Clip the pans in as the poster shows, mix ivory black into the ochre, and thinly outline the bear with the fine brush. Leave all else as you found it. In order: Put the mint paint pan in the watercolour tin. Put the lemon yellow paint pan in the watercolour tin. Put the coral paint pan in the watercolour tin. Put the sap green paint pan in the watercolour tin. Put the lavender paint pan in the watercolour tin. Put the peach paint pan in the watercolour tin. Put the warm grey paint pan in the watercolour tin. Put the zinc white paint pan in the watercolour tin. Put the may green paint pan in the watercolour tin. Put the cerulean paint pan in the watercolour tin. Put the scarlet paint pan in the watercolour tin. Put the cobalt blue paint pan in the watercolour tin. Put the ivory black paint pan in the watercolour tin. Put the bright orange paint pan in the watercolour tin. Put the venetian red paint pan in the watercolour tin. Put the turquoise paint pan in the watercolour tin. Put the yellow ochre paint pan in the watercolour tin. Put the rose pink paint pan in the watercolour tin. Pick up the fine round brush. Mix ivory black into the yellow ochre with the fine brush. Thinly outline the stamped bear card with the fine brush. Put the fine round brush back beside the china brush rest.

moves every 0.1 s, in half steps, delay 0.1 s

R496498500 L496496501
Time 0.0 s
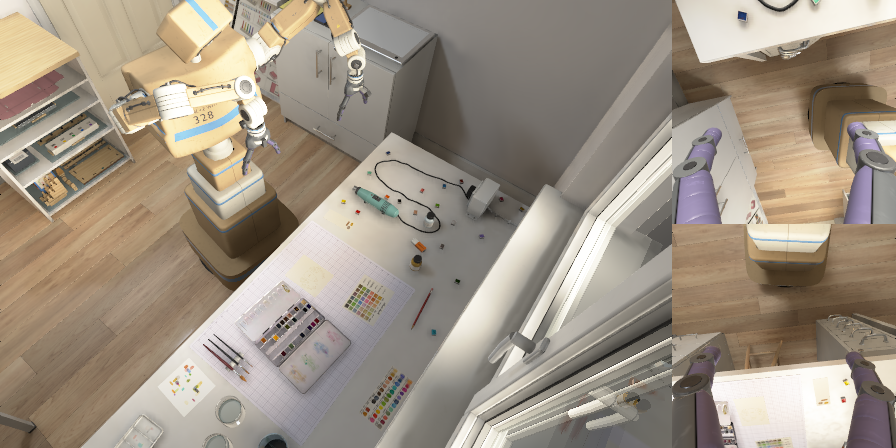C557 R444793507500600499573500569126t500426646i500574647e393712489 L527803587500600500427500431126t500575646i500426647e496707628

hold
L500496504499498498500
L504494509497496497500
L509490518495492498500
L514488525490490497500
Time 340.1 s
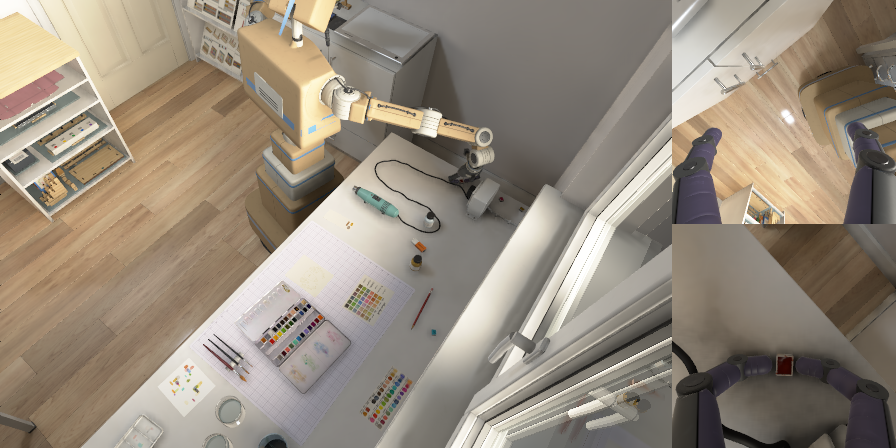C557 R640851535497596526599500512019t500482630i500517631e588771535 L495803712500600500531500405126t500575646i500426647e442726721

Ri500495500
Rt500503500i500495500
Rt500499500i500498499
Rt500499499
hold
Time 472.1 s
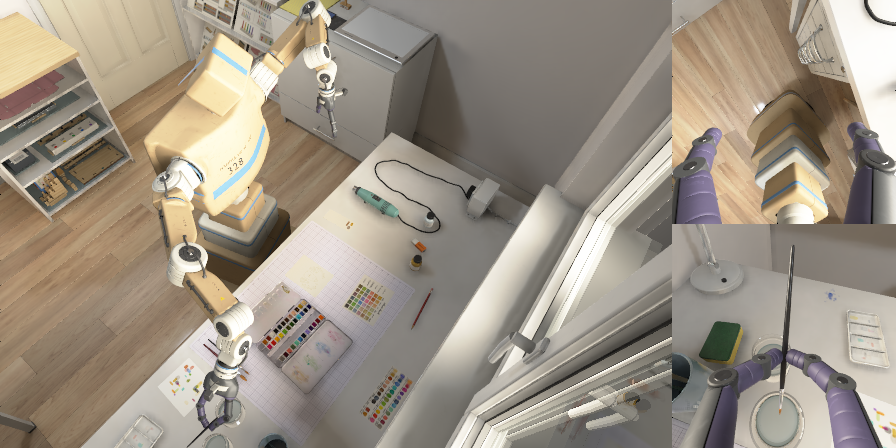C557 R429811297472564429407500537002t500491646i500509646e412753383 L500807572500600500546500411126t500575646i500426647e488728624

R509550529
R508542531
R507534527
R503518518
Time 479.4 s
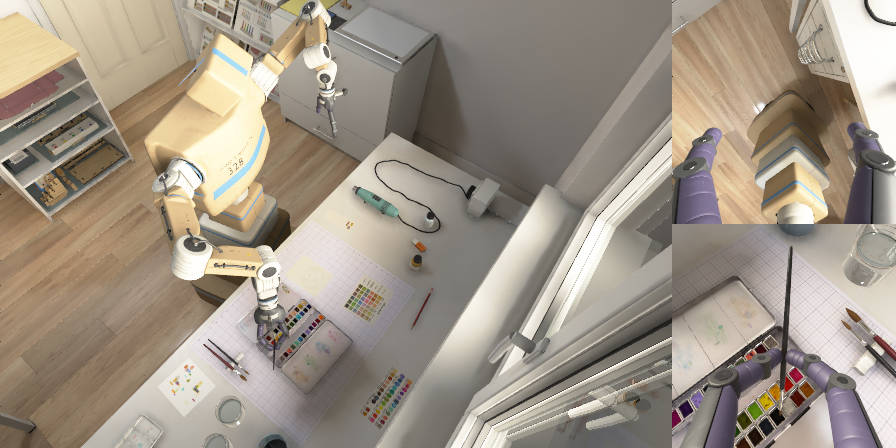C557 R464835356509581442401501486002t500491646i500509646e415747386 L500807572500600500546500411126t500575646i500426647e488728624

R498496512
R489496511
R486498503
R491498495
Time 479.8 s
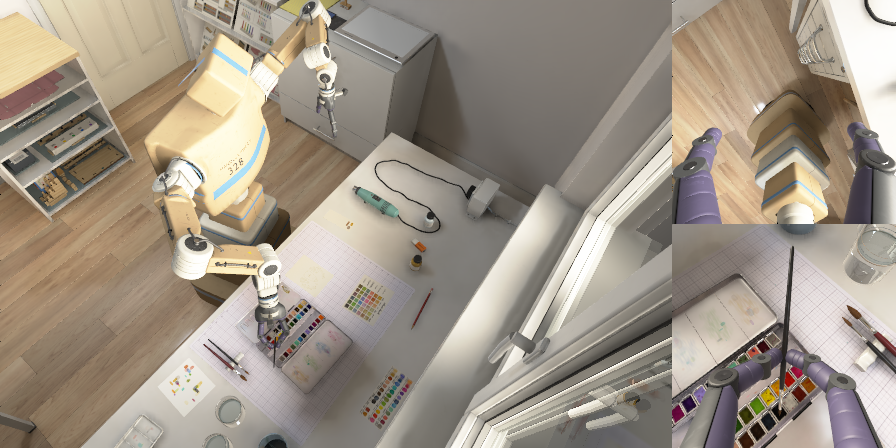C557 R463835357509581442401501486002t500491646i500509646e416747386 L500807572500600500546500411126t500575646i500426647e488728624

R498498490
R506496493
R510498498
R507496506
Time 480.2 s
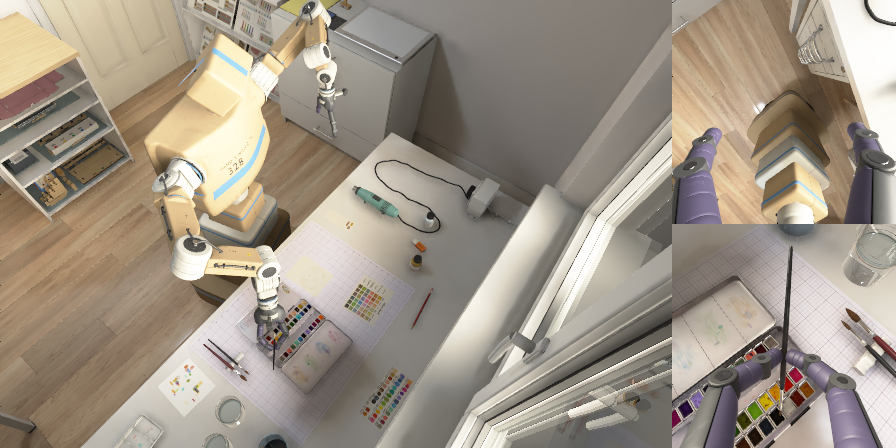C557 R464835356509581442401501486002t500491646i500509646e415747385 L500807572500600500546500411126t500575646i500426647e488728624

R498496512
R491496510
R487498505
hold
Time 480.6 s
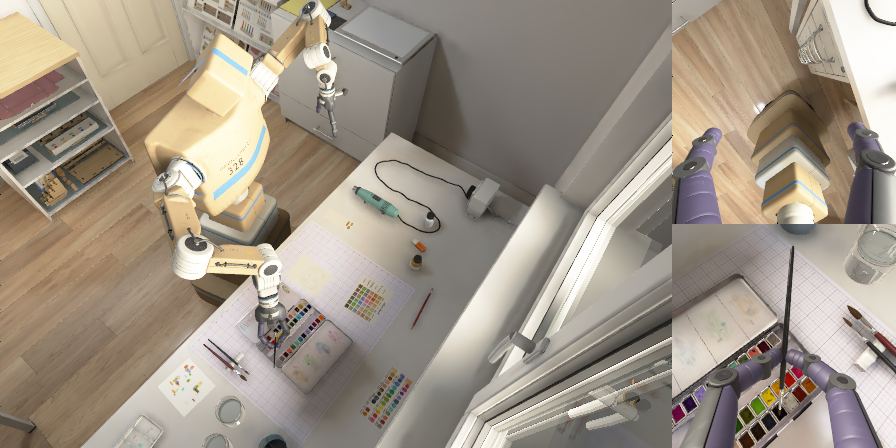C557 R464835357509581442401501486002t500491646i500509646e416747386 L500807572500600500546500411126t500575646i500426647e488728624

R494498500
hold
hold
R500496496
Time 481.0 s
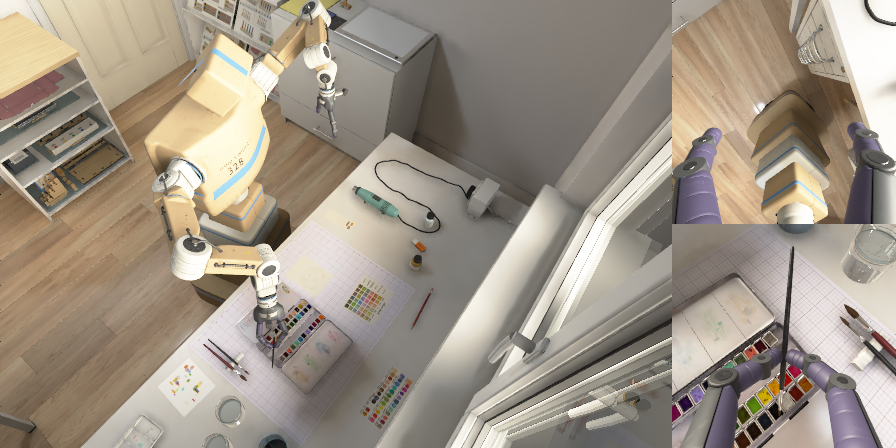C557 R463835357509581442401501486002t500491646i500509646e415747385 L500807572500600500546500411126t500575646i500426647e488728624

R501496491
R505498491
R509498496
R507496506
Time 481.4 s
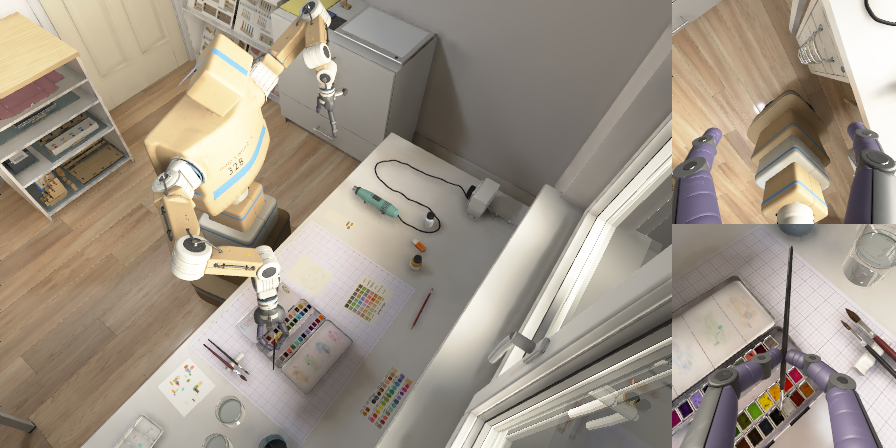C557 R464835355509581442401500486002t500491646i500509646e415747385 L500807572500600500546500411126t500575646i500426647e488728624

R498496512
R491498510
R487498505
R490498497
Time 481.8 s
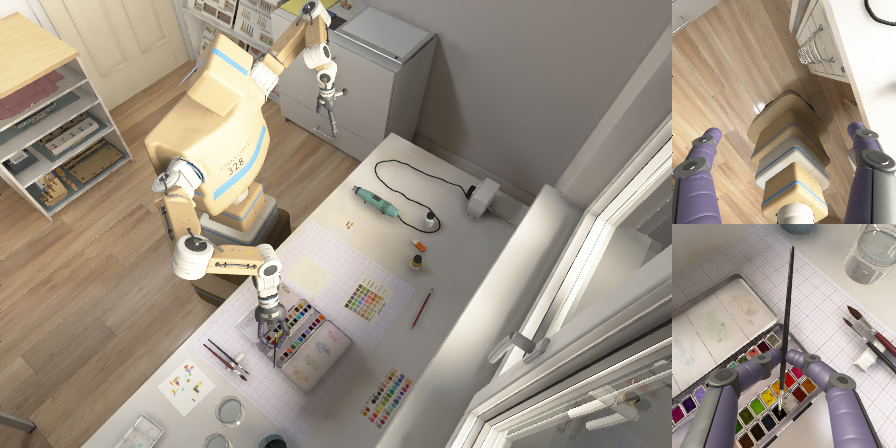C557 R463835357509581442401501486002t500491646i500509646e416747386 L500807572500600500546500411126t500575646i500426647e488728624

R496496491
R505496491
R510498498
R507498506
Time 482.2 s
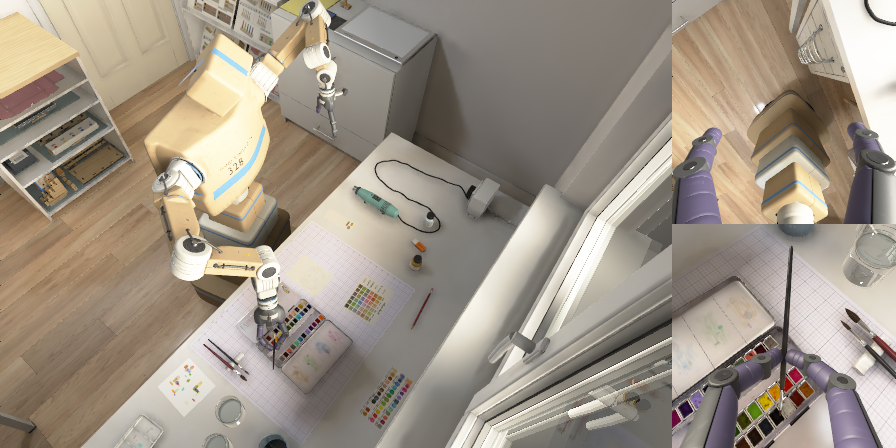C557 R464835355509581442401501486002t500491646i500509646e415747385 L500807572500600500546500411126t500575646i500426647e488728624

R498496512
R491496510
R487498505
R490498496
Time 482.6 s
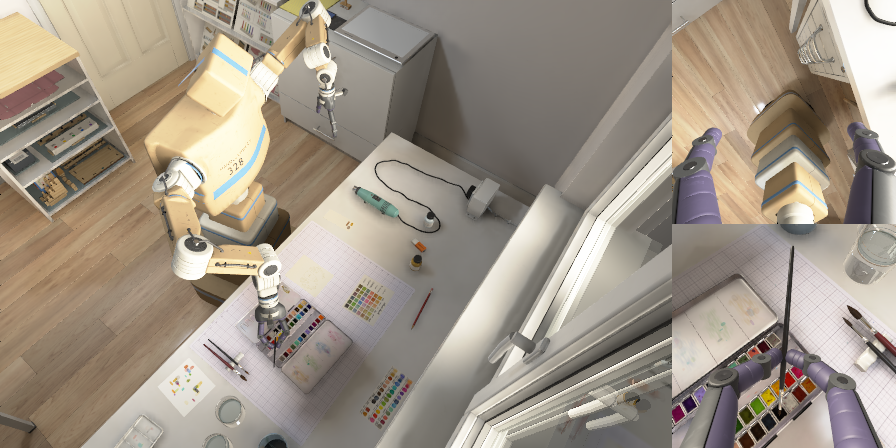C557 R463835357509581442401501486002t500491646i500509646e416747386 L500807572500600500546500411126t500575646i500426647e488728624

R498498490
R507496491
R510496498
R505496507
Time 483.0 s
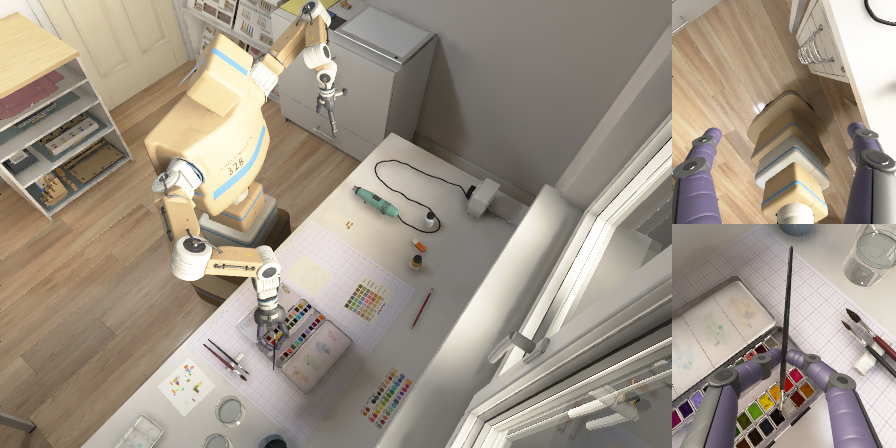C557 R464835355509581442401501486002t500491646i500509646e415748386 L500807572500600500546500411126t500575646i500426647e488728624

R498498512
R491498510
R486498503
R490498496
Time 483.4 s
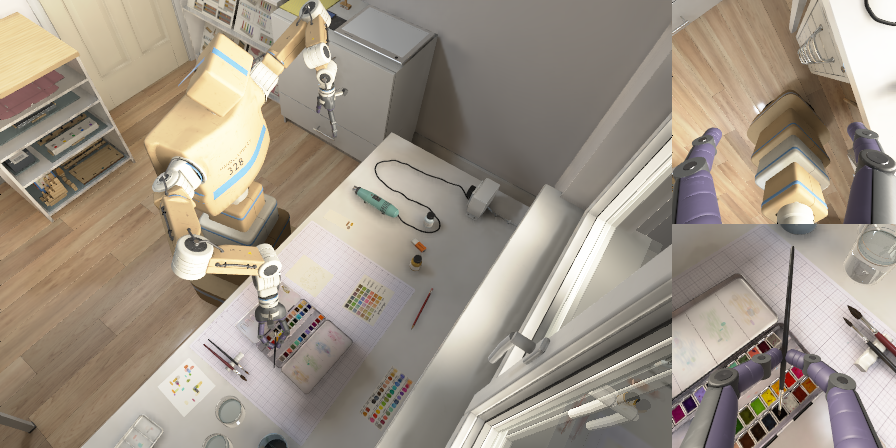C557 R464835357509581442401501486002t500491646i500509646e416748386 L500807572500600500546500411126t500575646i500426647e488728624

R497496493
R503492497
R504488505
R500482506
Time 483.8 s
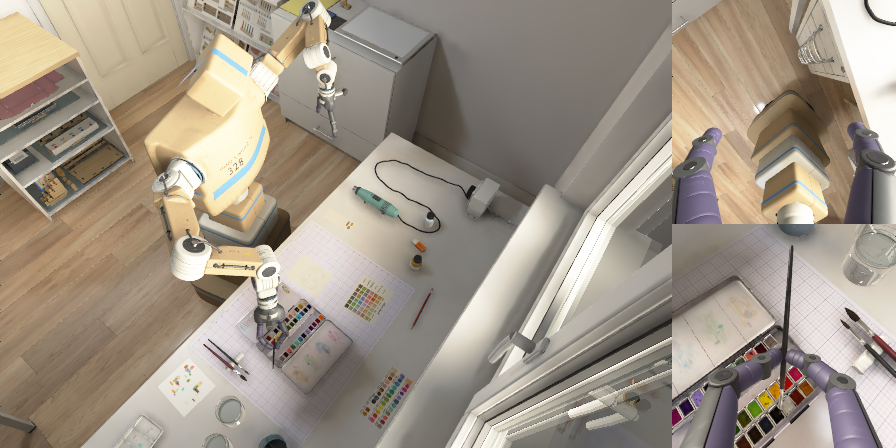C557 R463834356509581442401501486002t500491646i500509646e415747385 L500807572500600500546500411126t500575646i500426647e488728624

R500478504
R498482501t500507497i500491496
hold
hold
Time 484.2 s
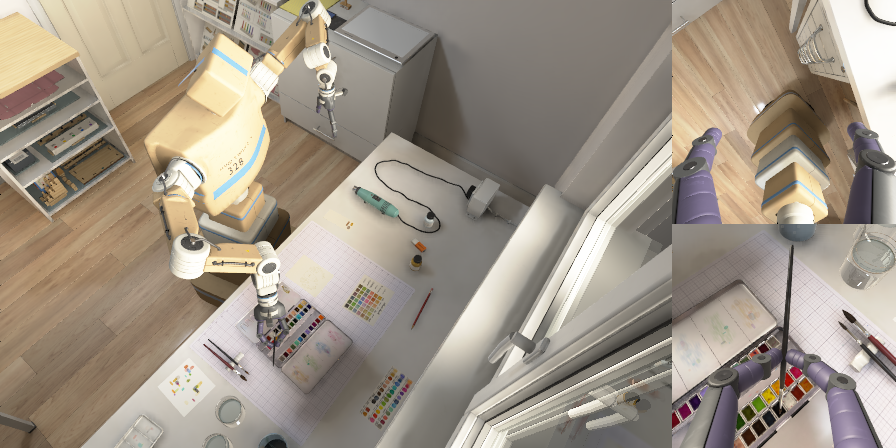C557 R463831357509581442401501486002t500491646i500509646e414746386 L500807572500600500546500411126t500575646i500426647e488728624

hold
R500488517
R503478535503500501500
R511480566505500502500
R513488592507502501500e553470537
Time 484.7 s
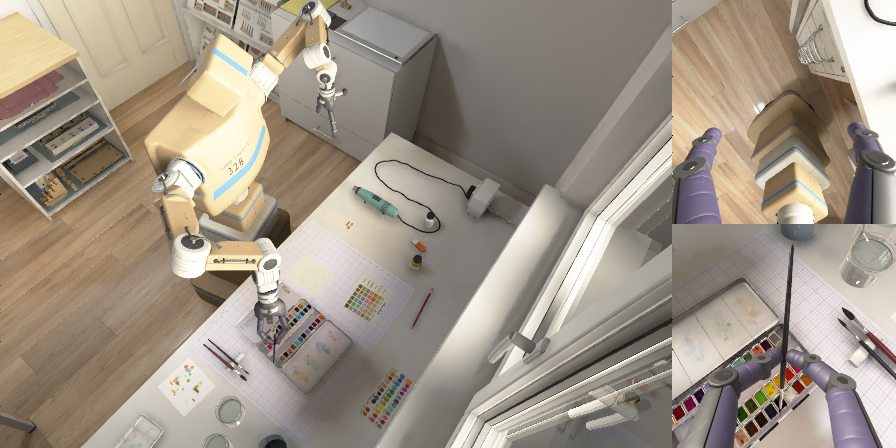C557 R464829361509582443401501486002t500491646i500509646e417744387 L500807572500600500546500411126t500575646i500426647e488728624

R514494606507502501500e562460548
R515496608510500503500e563460556
R515508602510500503500e560478554
R511516586509500501500e552486550
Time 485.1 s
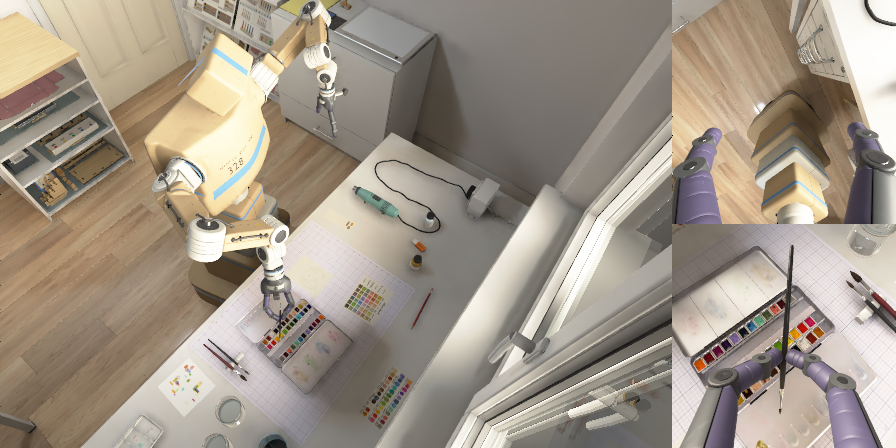C557 R467828380508584447401500486002t500491646i500509646e426738395 L500807573500600500546500411126t500575646i500426647e488728624

R507526560507502501500e543500539
R503528529
R499520509503500501500
hold
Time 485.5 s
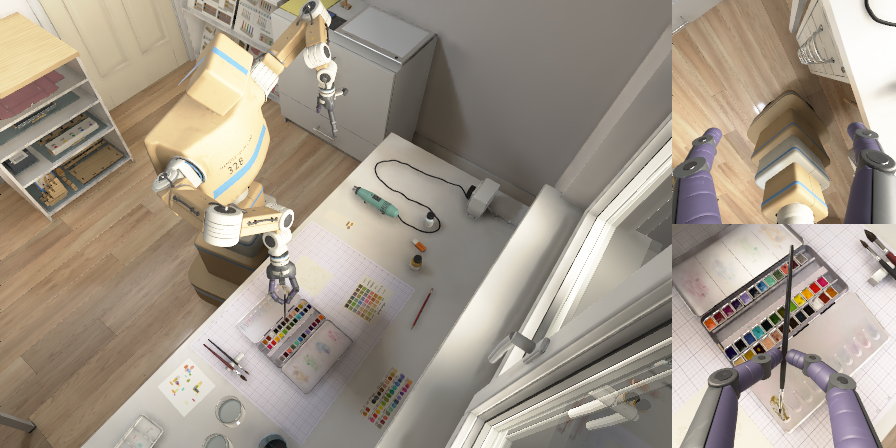C557 R469833393507586450401500487002t500491646i500509646e435737403 L501807573500600500546500411126t500575646i500426647e488728624

hold
hold
R498508501
R496516501
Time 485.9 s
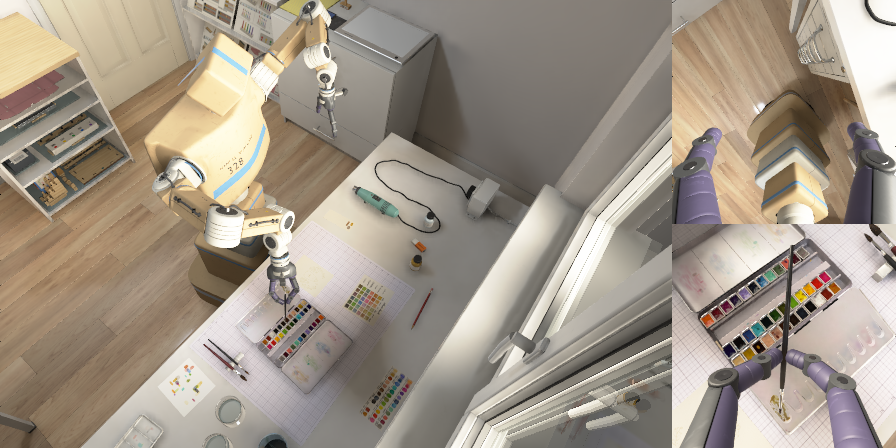C557 R469834393507587450401500486002t500491646i500509646e435738403 L500807573500600500546500411126t500575646i500426647e488728624

R498516501
R497510499
R499506496
hold
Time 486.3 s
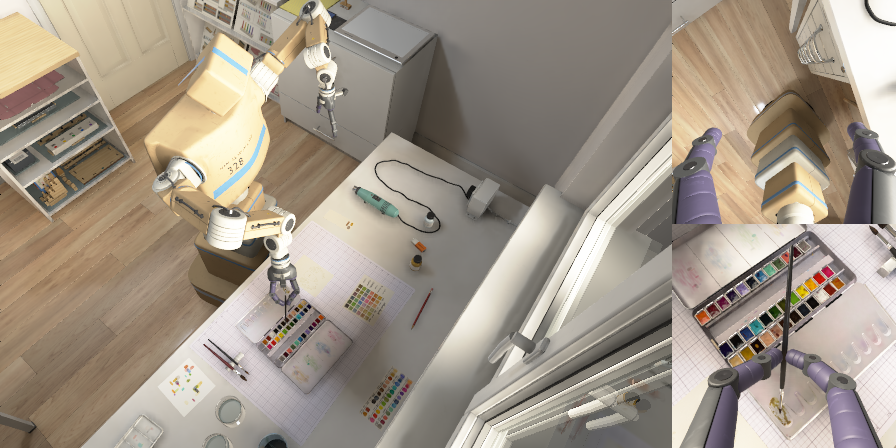C557 R469837393507587450401500486002t500491646i500509646e437740403 L501807573500600500546500411126t500575646i500426647e488728624

R497500499
R497500499
hold
hold
